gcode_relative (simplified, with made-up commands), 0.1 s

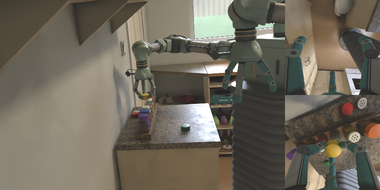R 487 -444 156, 1 0 -100, -99 -10 0, 38, tips 0 -26 146, 24 13 146, -24 13 146. L 483 223 317, 0 0 -100, 0 -100 0, 142, tips 0 82 147, 71 -41 147, -71 -41 147. Base. Camera 1115 804 568, -42 -86 -28, -88 46 -10

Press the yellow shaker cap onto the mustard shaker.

T1 G91 G1 X-11.4 Y-13.3 Z-5.0 A-0.1 B-0.1 C-10.2 S23.0
